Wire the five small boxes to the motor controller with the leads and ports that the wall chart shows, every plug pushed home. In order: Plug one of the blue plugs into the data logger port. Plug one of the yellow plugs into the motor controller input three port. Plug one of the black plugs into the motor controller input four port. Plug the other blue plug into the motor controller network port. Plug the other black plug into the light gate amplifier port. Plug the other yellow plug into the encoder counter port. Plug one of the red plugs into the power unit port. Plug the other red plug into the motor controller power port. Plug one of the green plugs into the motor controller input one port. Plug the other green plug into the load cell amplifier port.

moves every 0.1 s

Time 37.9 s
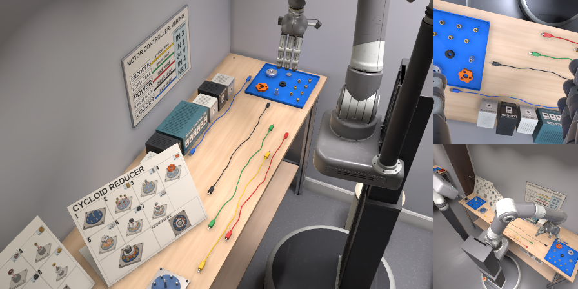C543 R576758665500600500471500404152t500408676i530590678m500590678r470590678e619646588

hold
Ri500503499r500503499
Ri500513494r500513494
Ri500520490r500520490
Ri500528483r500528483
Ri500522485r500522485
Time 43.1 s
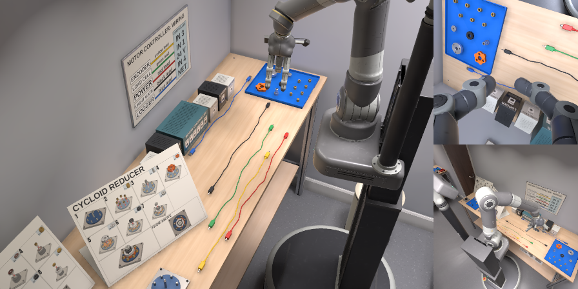C543 R563759650506592539481540410024t500475675i530625657m500522678r470625657e609640558

R503497519512493501500
R501496517512493501500
R499496514511493502500
R496497511509491503500e504499495
R494498508508490503500e506499497
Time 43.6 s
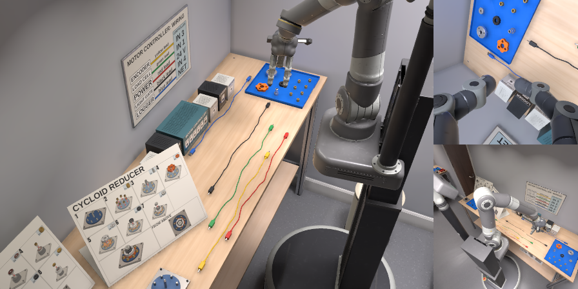C543 R562757658495582556492556417024t500475675i530625657m500522678r470625657e610639556

R493498506508489504500e505500496
R494499503507489505500e505500494
R497500501505489505500e506500495
R504501502503491505500
R512502504502494506500
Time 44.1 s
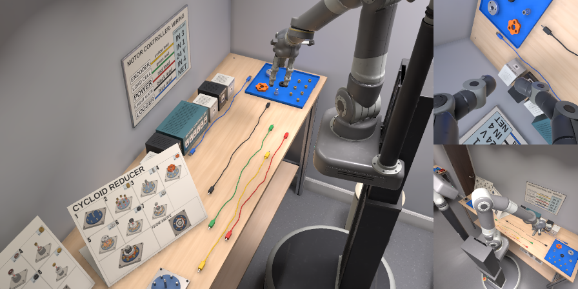C543 R561757660477576561502563423024t500475675i530625657m500522678r470625657e613639554

R517502504500495507500e507500497
R510504498498494508500e509500501
R491505491497491508500e505500504
R475506485496489506500e501500506
R467505482496489504500e499500508
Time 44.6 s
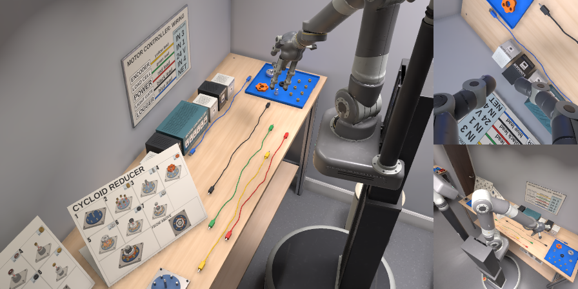C543 R557759656459574553506560420024t500475675i530625657m500522678r470625657e616639554

R466505479496489504500
R466504477496489504500
R467505476496489504500
R468505474495489504500
R470505472493491504500
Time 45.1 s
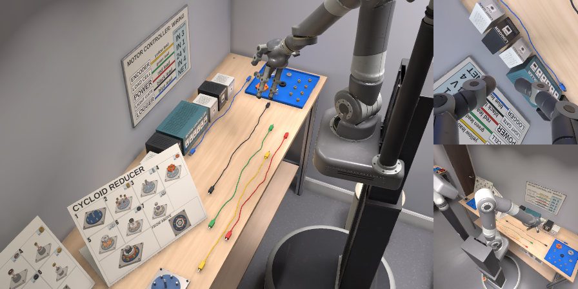C543 R538762642444575537518554418024t500475675i530625657m500522678r470625657e613639558

R471505470492493504500
R472505469490494505500
R473505468489496505500
R475504468488497504500
R476504466487498503500
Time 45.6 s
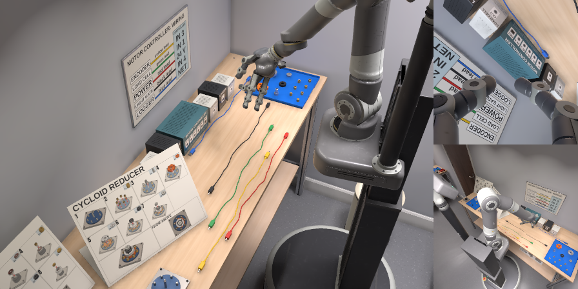C543 R523765624436575517521538410024t500475675i530625657m500522678r470625657e610640561

R478504465487498503500
R479504465487498502500
R482503464486498501500e490501501
R484502463486498501500
R482501455483499501500
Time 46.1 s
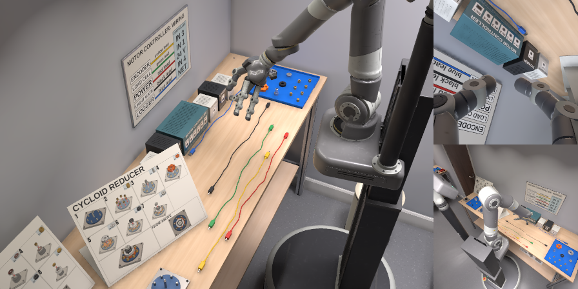C543 R514766609434575501522520404024t500475675i530625657m500522678r470625657e607640562

R481498447479499500500
R483494446478500498500
R491492460483501497500
R497491470485502497500
R500494475486502496500
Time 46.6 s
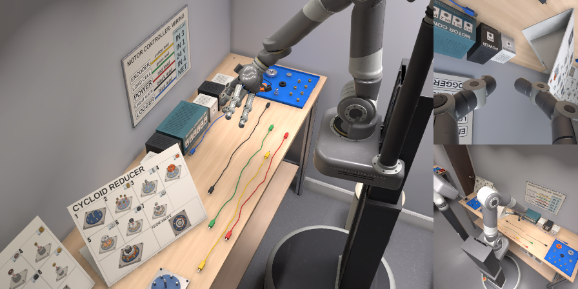C543 R508763585437574477519486403024t500475675i530625657m500522678r470625657e606640560

R501499480487501494500
R502503486489501491500e488501498
R504507492491502490500e483502496
R507510493491502487500e478503493
R509512496492503484500e474504491
